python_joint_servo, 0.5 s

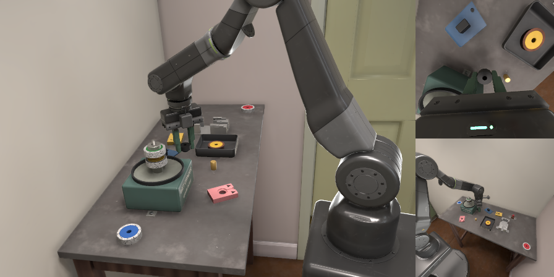R joints 7 36 83 0 60 36, 553 -125 979, 0 0 -100, -69 -73 0, 32. Torso joints 468. Base. Camera 118 685 1447, 36 -82 -44, -93 -37 -7
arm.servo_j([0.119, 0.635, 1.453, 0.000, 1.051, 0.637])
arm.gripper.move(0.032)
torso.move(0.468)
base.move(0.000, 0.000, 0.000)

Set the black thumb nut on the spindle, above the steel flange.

arm.servo_j([0.013, 0.528, 1.375, -0.001, 1.237, 0.384])
arm.gripper.move(0.022)
